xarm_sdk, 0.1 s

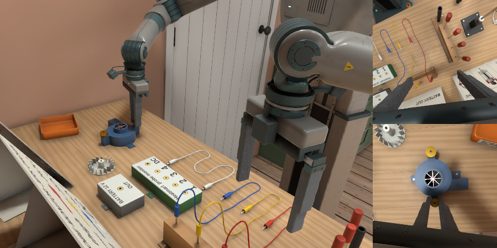R 583 -262 854, 0 0 -100, 5 -100 0, 23. L 579 428 1036, 0 0 -100, 0 100 0, 128. Base. Camera 915 746 1396, -42 -78 -46, -89 45 5
right.set_servo_cartesian([583.3, -262.2, 854.2, -180.0, 0.1, 2.9])
right.set_gripper_position(153)
left.set_servo_cartesian([578.8, 427.9, 1036.4, -179.9, -0.1, -180.0])
left.set_gripper_position(850)
base.move(0.0, 0.0, 0.0)

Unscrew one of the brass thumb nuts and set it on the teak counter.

right.set_servo_cartesian([582.8, -262.2, 854.1, -180.0, 0.2, 23.0])
right.set_gripper_position(0)
left.set_servo_cartesian([578.7, 428.0, 1036.4, -179.9, -0.1, -180.0])
